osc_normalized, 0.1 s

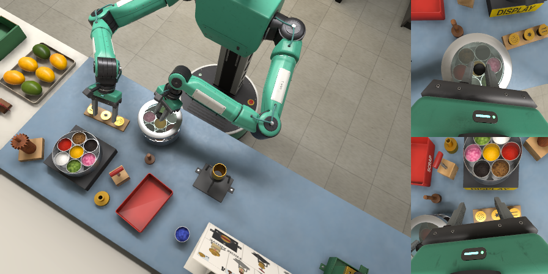R 731 -218 152, 50 10 -86, 18 -98 -1, 70. L 604 -47 129, 47 -18 -86, -34 -94 0, 27. Base. Camera 1011 307 1194, -37 -12 -92, -50 86 9

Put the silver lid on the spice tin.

[0.000, 0.000, 0.000, 0.000, 0.000, 0.000, -0.27, -0.003, -0.003, -0.071, 0.000, 0.000, 0.000, 0.99, 0.000, 0.000, 0.000]
